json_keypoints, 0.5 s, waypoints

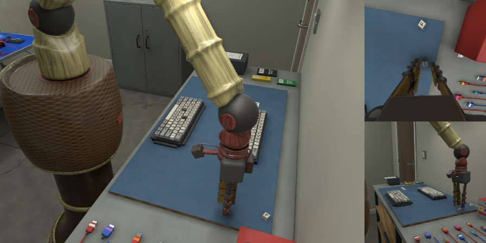R 592 -369 55, 0 0 -100, -3 -100 0, 28. Base. Camera 531 -876 657, -9 82 -57, 99 11 0
{"arm": {"points": [591.6, -369.1, 174.8, 592.4, -345.1, 54.9, 591.0, -393.1, 54.8]}, "base": [0.0, 0.0, 0.000]}

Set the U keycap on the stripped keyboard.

{"arm": {"points": [591.7, -369.5, 158.9, 591.7, -354.1, 38.9, 590.8, -384.1, 38.8]}}
